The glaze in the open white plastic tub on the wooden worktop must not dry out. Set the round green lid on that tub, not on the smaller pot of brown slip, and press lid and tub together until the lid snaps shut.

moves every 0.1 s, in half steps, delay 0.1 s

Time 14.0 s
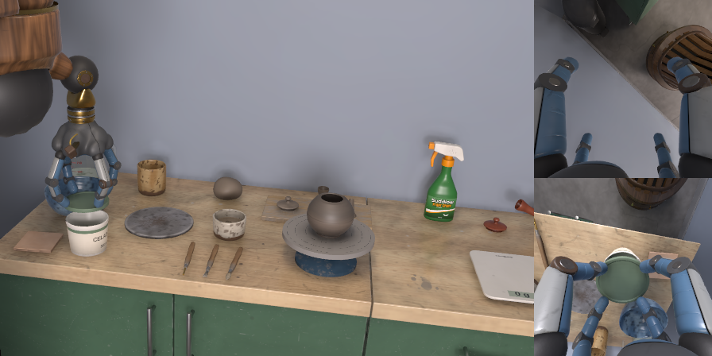C522 R406657584500600500425500567083t500449677i553500678m499552678r447499678e338538520 L269654548500600500599500488196t500610679i610500679m500390679r390500679e372596540

R503530494500500500500
R502520496
R500512497
R500508497
hold
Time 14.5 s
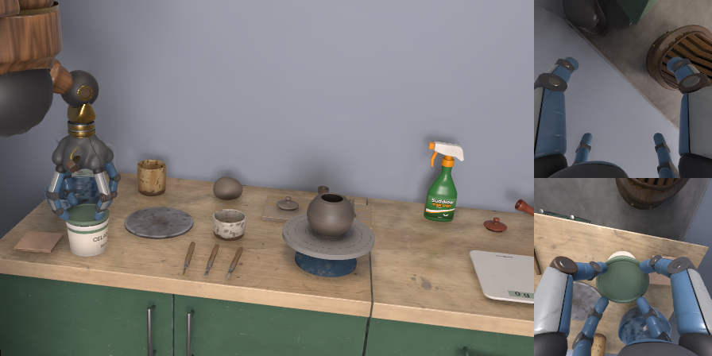C522 R406665583500600500425500566083t500449677i553500678m499552678r447499678e338543521 L269654548500600500599500488196t500610679i610500679m500390679r390500679e372596540

R501502499
R501502499
R503502497
R503502497
R500502497
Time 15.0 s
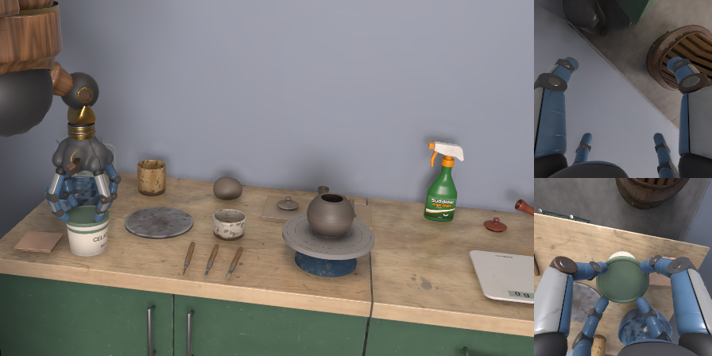C522 R406666583500600500425500566083t500449677i553500678m499552678r447499678e338544521 L269654548500600500599500488196t500610679i610500679m500390679r390500679e372596540

R500504497
hold
R503504497
R501502499
hold
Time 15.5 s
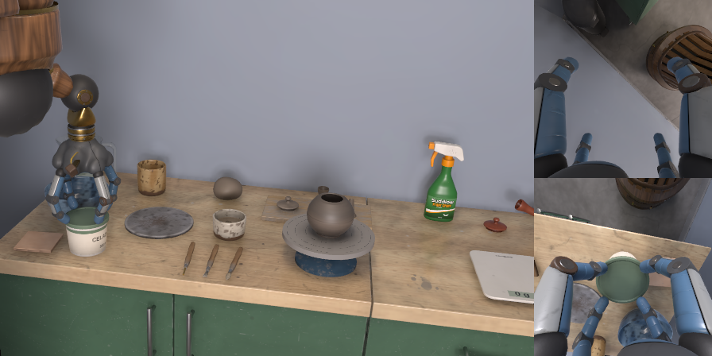C522 R406667582500600500425500566083t500450677i553500678m499552678r447499678e338544522 L269654548500600500599500488196t500610679i610500679m500390679r390500679e372596540

hold
R503506497
R503512497
R503518497e511506512
R503522497e512502513
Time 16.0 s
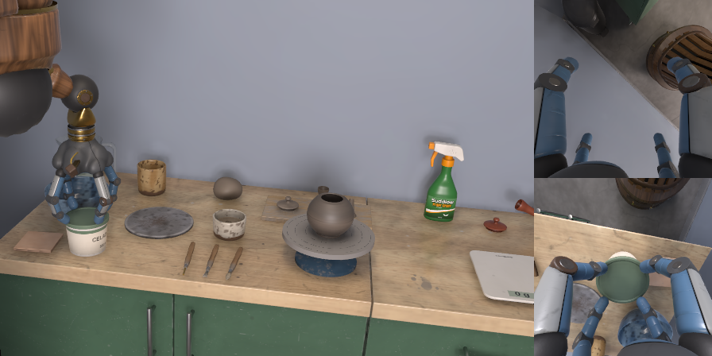C522 R406667583500600500425500566083t500450677i553500678m500552678r447499678e338545522 L269654548500600500599500488196t500610679i610500679m500390679r390500679e372596540

R501526499e507512510
R501528499e508512512
R503530497e507512510
R503528497e511504512
R503520497e501512504
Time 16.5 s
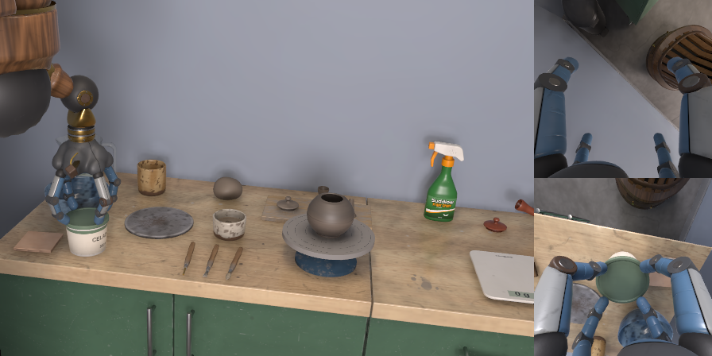C522 R406667583500600500425500566083t500449677i554499678m500552678r447499678e340542523 L269654548500600500599500488196t500610679i610500679m500390679r390500679e372596540

R503510497e496518498 L503498500
R503500497e493512496
R502490496e497500497
R502486496
R502484496
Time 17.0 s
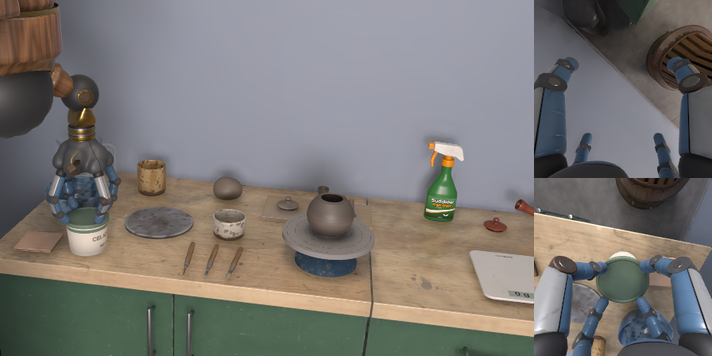C522 R406667583500600500425500566083t500449677i554499678m500552678r447499678e339542522 L269655549500600500599500488196t500610679i610500679m500390679r390500679e372596540

R502486496
hold
hold
hold
R501504499
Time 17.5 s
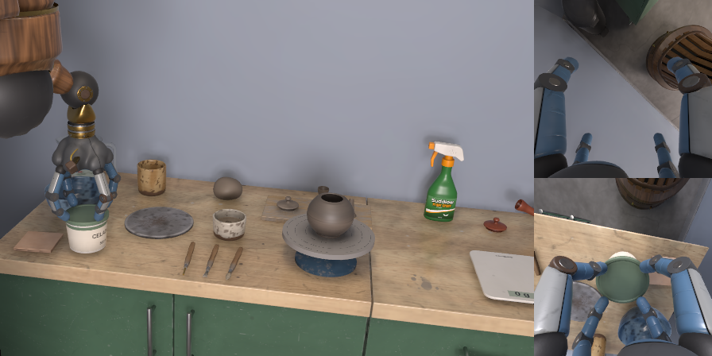C522 R406665582500600500425500566083t500449677i554499678m500552678r447499678e339541522 L269654548500600500599500488196t500610679i610500679m500390679r390500679e371596540

R501508499
R503508497
R502504496t500518495i470501490m500472490r529501490
Rt500511497i478501494m500480494r521501494
Rt500499500i494501499m500496499r505501499
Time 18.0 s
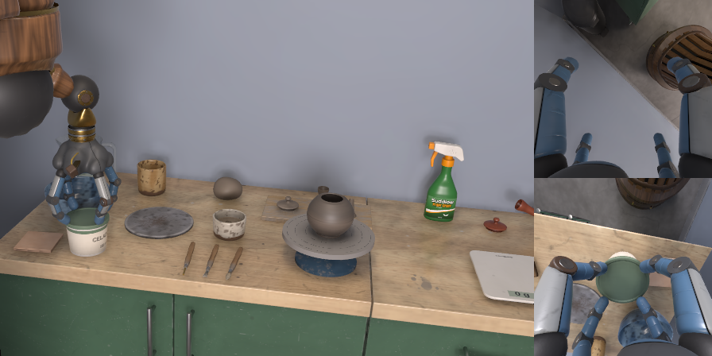C522 R406667582500600500425500566083t500449677i554499678m500552678r447499678e339542522 L269654548500600500599500488196t500610679i610500679m500390679r390500679e371596540

R501498499t500491501i506500501m501507501r493502501
Rt500489502i508500501m501510501r491502501
Rt500488502i510501501m501511501r490502501
Rt500495500i505501500m500505500r495500500
Rt500499500r499500500
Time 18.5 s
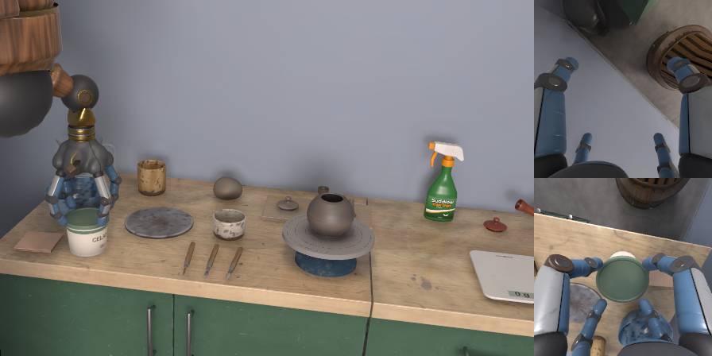C522 R406667583500600500425500566103t500438679i561500679m500561679r439500679e339542522 L269654548500600500599500488196t500610679i610500679m500390679r390500679e371596540

Rt500498500i503500500m500503500r498500500
R502490496t500493500i508500500m500508500r492500500
R500478497t500487500i514500500m500514500r487500500
R501462499t500487500i514500500m500514500r486500500
R503446497
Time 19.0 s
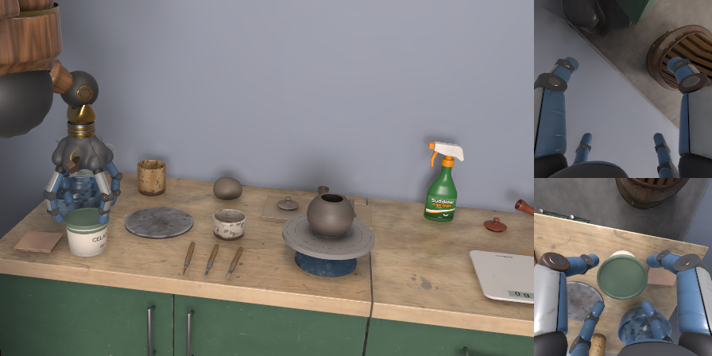C522 R406664583500600500425500566123t500428679i571500679m500571679r429500679e339540522 L269654548500600500599500488196t500610679i610500679m500390679r390500679e371596540

R502430496
R500420497
R501424499
R503438497
R503458497
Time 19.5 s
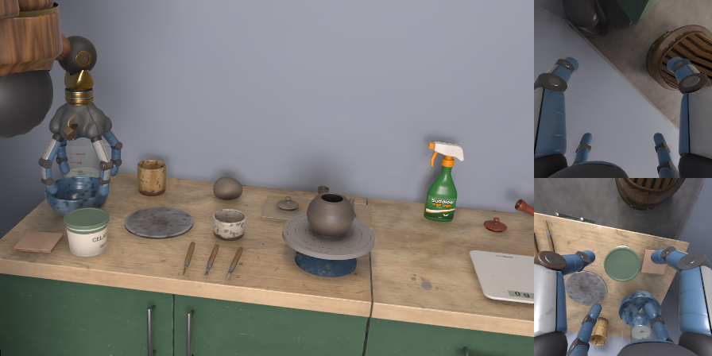C522 R405646582500600501425499566135t500423679i578500679m500577679r423500679e338529517 L269654548500600500599500488196t500610679i610500679m500390679r390500679e371596540

R501474499
R504488499
R503496497
hold
hold
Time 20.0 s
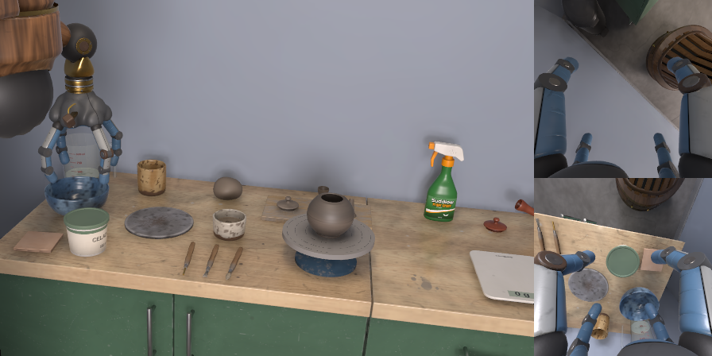C522 R406639582500600500425500566135t500423679i578500679m500578679r423500679e338525515 L269654548500600500599500488196t500610679i610500679m500390679r390500679e371596540

hold
hold
hold
hold
hold
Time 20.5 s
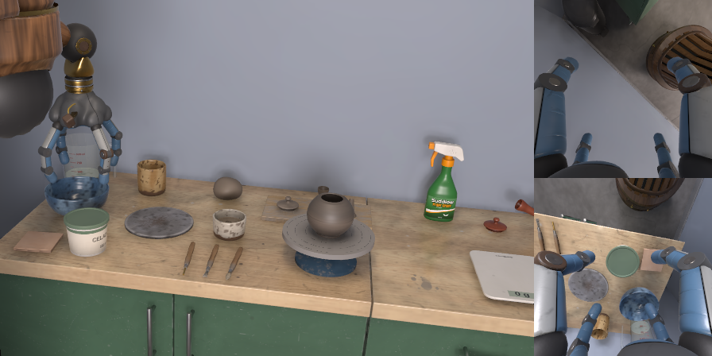C522 R406639582500600500425500566135t500423679i578500679m500578679r423500679e338525515 L269654548500600500599500488196t500610679i610500679m500390679r390500679e371596540

done
